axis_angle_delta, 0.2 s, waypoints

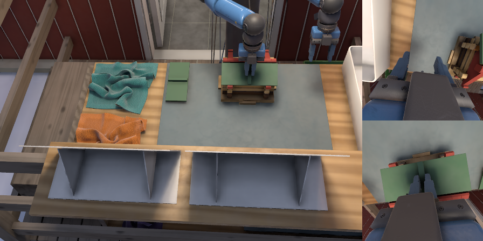R 451 10 179, 9 0 -100, -1 -100 0, 13. L 395 280 199, 26 0 -97, 0 -100 0, 60. Base. Camera 1501 -99 1366, -56 -10 -82, -7 99 -7

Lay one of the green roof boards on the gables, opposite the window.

right position: -0.1 0.1 -0.2; gripper: 2.8
left position: 0.0 0.0 0.0
base: 0.0 0.0 0.0
